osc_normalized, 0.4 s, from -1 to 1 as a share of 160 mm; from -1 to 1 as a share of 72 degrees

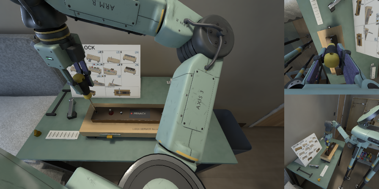R 406 313 278, 0 0 -100, 99 11 0, 31. Base. Head 22 48. Camera 228 29 533, 62 25 -74, 37 -93 0

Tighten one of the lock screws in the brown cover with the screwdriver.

[0.003, -0.007, 0.000, 0.001, 0.001, -0.332, 1.00, 0.000, 0.000, 0.000, 0.000, 0.000]
